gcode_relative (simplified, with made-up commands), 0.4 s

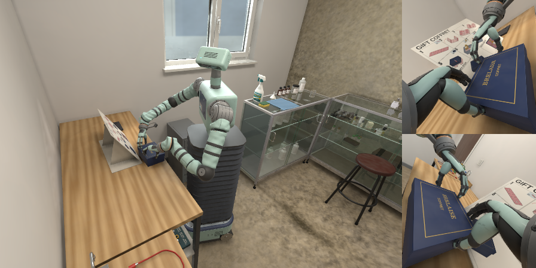R 469 -54 72, -3 36 -93, 38 87 32, 60, tips 13 3 104, 18 75 105, 4 75 105. L 418 65 73, 24 -24 -94, -90 30 -31, 60, tips 12 -3 104, 17 -75 105, 3 -76 105. Base. Camera 345 1128 864, -20 -83 -51, -98 20 5

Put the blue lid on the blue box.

T1 G91 G1 X-0.2 Y1.3 Z-3.2 A0.0 B0.0 C0.0 S44.8
T2 G91 G1 X0.2 Y1.1 Z-3.0 A0.0 B0.0 C0.0 S45.5
T2 M100 (thumb) 1.3 -1.1 0.1
